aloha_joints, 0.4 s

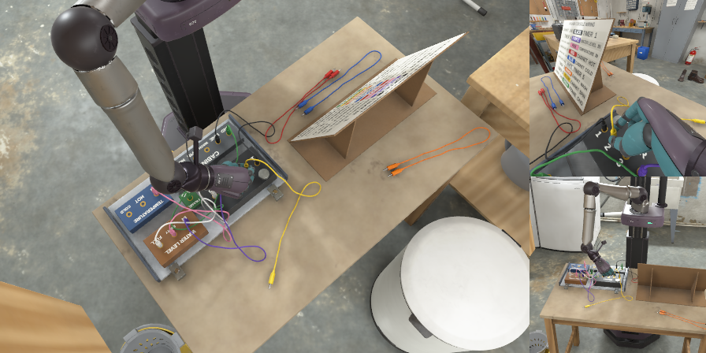R joints 53 74 14 91 44 49 -104, 417 -112 74, -29 52 -81, 86 51 2, 1, tips 14 34 125, 16 56 126, 7 45 63, -10 43 56, -22 42 51. Torso joints 862. Base. Camera 845 -332 1149, -33 21 -92, 63 77 -5
[0.921, 1.298, 0.242, 1.587, 0.771, 0.852, -1.817, 0.02, 0.014, 0.034, 0.125, 0.016, 0.056, 0.126, 0.007, 0.045, 0.063, -0.010, 0.043, 0.056, -0.022, 0.042, 0.051, 0.862, 0.000, 0.000, 0.000]

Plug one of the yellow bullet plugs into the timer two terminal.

[0.921, 1.304, 0.242, 1.584, 0.771, 0.850, -1.820, 0.00, 0.016, 0.045, 0.122, 0.018, 0.044, 0.123, 0.007, 0.045, 0.062, -0.010, 0.044, 0.055, -0.021, 0.042, 0.052, 0.862, 0.000, 0.000, 0.000]
